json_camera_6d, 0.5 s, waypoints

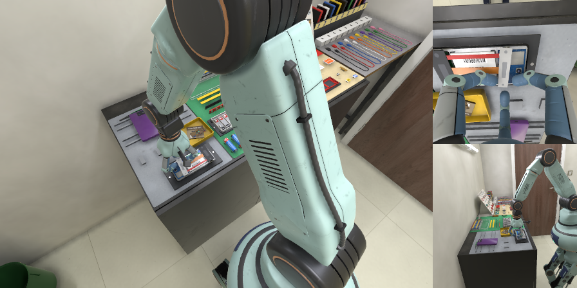R -128 58 710, -1 58 82, -100 3 -3, 27, tips 0 -22 132, 19 11 132, -18 10 132. Camera 643, 0 -57 -82
{"arm": {"position": [-0.128, 0.058, 0.710], "rotation": [0.044, 0.817, -0.574, -0.999, 0.033, -0.029], "gripper": 0.027, "thumb": [0.000, -0.022, 0.132], "index": [0.019, 0.011, 0.132], "middle": [-0.018, 0.010, 0.132]}}

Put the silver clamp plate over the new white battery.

{"arm": {"position": [-0.125, 0.054, 0.700], "rotation": [0.048, 0.818, -0.574, -0.999, 0.037, -0.031], "gripper": 0.026, "thumb": [0.000, -0.020, 0.132], "index": [0.017, 0.010, 0.133], "middle": [-0.016, 0.009, 0.132]}}
